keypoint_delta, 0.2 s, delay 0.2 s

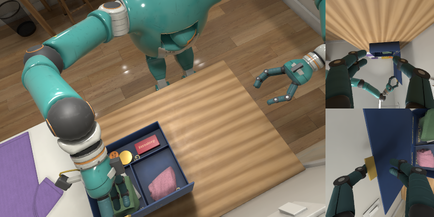R -135 465 -46, 20 71 -67, -20 70 68, 43, tips 0 -31 146, 12 30 147, -12 30 146. L 299 658 320, -75 57 -34, 35 -9 -93, 59, tips 0 39 145, 12 -38 147, -12 -37 147. Base. Camera 852, -9 92 38, 100 9 0

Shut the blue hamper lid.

R483498529500504503497507512t500500500i500500500m500499501 L500500500502500496498501504t500500500i500500500m500500500
